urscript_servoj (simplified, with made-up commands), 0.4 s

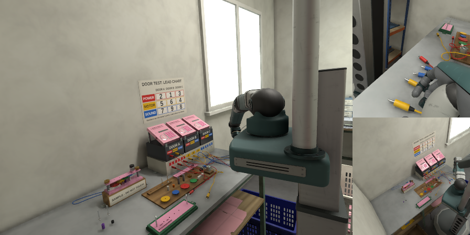R joints 61 89 38 97 -136, 269 -445 27, -49 2 -87, 9 100 -3, 23, tips 16 19 107, 17 71 108, 6 43 74. Torso joints 721. Camera -76 733 527, 58 -79 -18, -81 -57 -10
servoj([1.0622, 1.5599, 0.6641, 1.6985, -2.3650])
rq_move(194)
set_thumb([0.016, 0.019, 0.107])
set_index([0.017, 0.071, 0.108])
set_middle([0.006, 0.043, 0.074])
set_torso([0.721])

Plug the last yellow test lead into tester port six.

servoj([1.0631, 1.7183, 0.3775, 1.8757, -2.3570])
rq_move(222)
set_thumb([0.017, 0.025, 0.106])
set_index([0.018, 0.064, 0.107])
